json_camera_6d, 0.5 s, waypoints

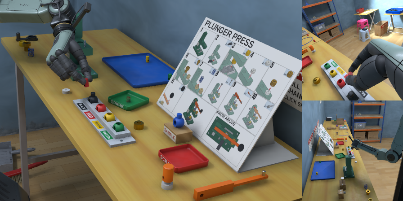R -193 -64 1408, 59 80 -7, -53 32 -79, 1, tips 19 40 148, 22 68 150, 8 54 76, -13 52 68. Camera 623, 6 -91 -40
{"arm": {"position": [-0.193, -0.064, 1.408], "rotation": [0.612, -0.502, -0.612, -0.526, 0.319, -0.788], "gripper": 0.001, "thumb": [0.019, 0.040, 0.148], "index": [0.022, 0.068, 0.150], "middle": [0.008, 0.054, 0.076], "ring": [-0.013, 0.052, 0.068]}}

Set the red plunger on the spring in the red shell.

{"arm": {"position": [-0.174, -0.048, 1.401], "rotation": [0.611, -0.502, -0.612, -0.529, 0.316, -0.788], "gripper": 0.000, "thumb": [0.020, 0.050, 0.146], "index": [0.023, 0.059, 0.147], "middle": [0.008, 0.053, 0.077], "ring": [-0.013, 0.052, 0.068]}}
